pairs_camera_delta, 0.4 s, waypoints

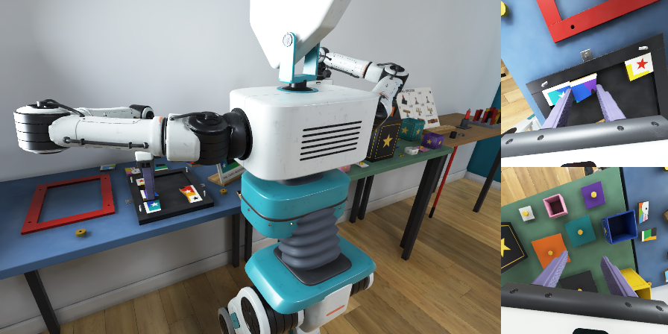R 279 -225 1217, -3 91 41, -100 0 -6, 74. L -336 82 912, -3 91 41, -29 -40 87, 52. Base. Camera 1323, 3 -91 -42

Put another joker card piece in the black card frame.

R: position x=+0 y=+0 z=+0 | L: position x=+1 y=+3 z=+1 rotation rx=+0.1 ry=+0.1 rz=+0.0 grip=-6 | base forward=+0 left=+0 turn_left=+0.0
